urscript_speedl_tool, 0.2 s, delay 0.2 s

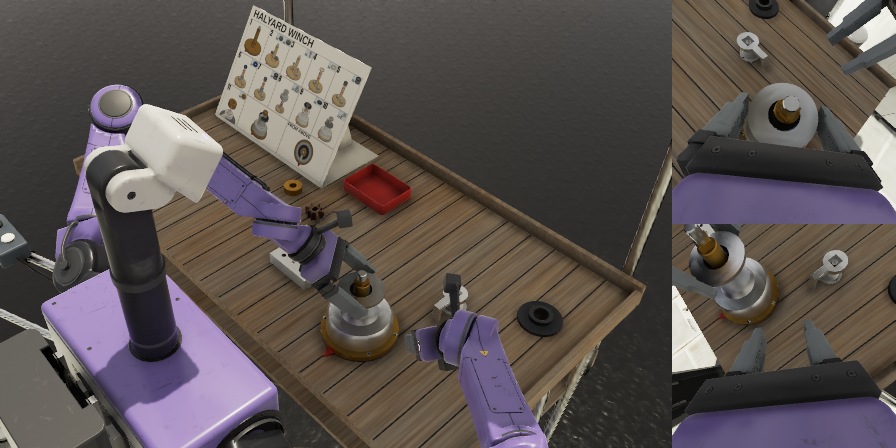R 166 964 795, -16 75 64, 97 0 25, 54. L 57 959 902, 72 68 -12, -17 0 -99, 94. Base. Camera 1070, 1 66 75, 100 -1 0

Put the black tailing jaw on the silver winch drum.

speedl(in_tool([0.008, 0.056, 0.016, -0.08, 0.00, 0.10]), a=5) # right
rq_move(71) # right
speedl(in_tool([0.002, 0.001, -0.055, 0.00, 0.00, 0.00]), a=5) # left
rq_move(0) # left
set_base([0.000, 0.000, 0.00])
